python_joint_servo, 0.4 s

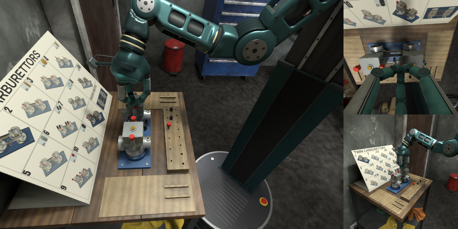R joints 49 26 82 36 -90 119, 435 -313 147, 0 0 -100, -95 -31 0, 0, tips 0 -8 153, 6 4 152, -6 3 152. Torso joints 836. Base. Camera 657 40 520, -52 -46 -72, -72 69 8
arm.servo_j([0.860, 0.458, 1.426, 0.632, -1.567, 2.072])
arm.gripper.move(0.000)
arm.move_thumb(0.000, -0.008, 0.153)
arm.move_index(0.006, 0.004, 0.152)
arm.move_middle(-0.006, 0.003, 0.152)
torso.move(0.836)
base.move(0.000, 0.000, 0.000)

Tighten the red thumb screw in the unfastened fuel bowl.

arm.servo_j([0.784, 0.354, 1.613, 0.273, -1.318, 2.740])
arm.move_thumb(0.000, 0.004, 0.146)
arm.move_index(-0.006, -0.003, 0.144)
arm.move_middle(0.007, -0.004, 0.144)
